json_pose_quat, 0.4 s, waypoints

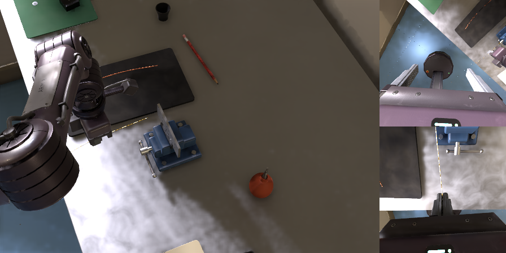R 475 -317 936, -1 0 -100, -51 -86 1, 1. L 477 -35 1211, 0 0 -100, 0 -100 0, 110. Camera 70 -754 1948, 46 24 -86, 52 -85 4
{"right": {"position": [0.475, -0.317, 0.936], "rotation": [0.001, 0.965, -0.264, -0.007], "gripper": 0.001}, "left": {"position": [0.477, -0.035, 1.211], "rotation": [0.001, -1.000, 0.000, 0.001], "gripper": 0.110}}

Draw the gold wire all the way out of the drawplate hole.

{"right": {"position": [0.472, -0.336, 0.925], "rotation": [0.004, 0.990, -0.139, -0.030], "gripper": 0.000}, "left": {"position": [0.477, -0.035, 1.212], "rotation": [0.000, -1.000, 0.000, 0.000]}}
